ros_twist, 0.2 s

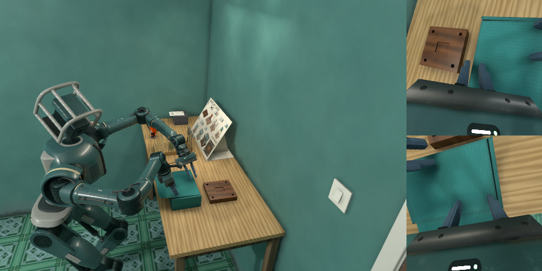R 503 -56 90, 38 7 -92, 17 -98 0, 55. L 602 38 94, 36 -52 -77, -93 -17 -32, 20. Base. Camera 477 -1218 1029, 12 87 -48, 99 -11 5

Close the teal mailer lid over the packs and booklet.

right_twist: {linear: {x: -0.001, y: 0.000, z: -0.002}, angular: {x: 0.00, y: -0.01, z: 0.00}}
right_gripper: {position: 0.055}
left_twist: {linear: {x: 0.001, y: 0.001, z: -0.035}, angular: {x: 0.00, y: 0.00, z: 0.00}}
left_gripper: {position: 0.020}
cmd_vel: {linear: {x: 0.000, y: 0.000}, angular: {z: 0.00}}
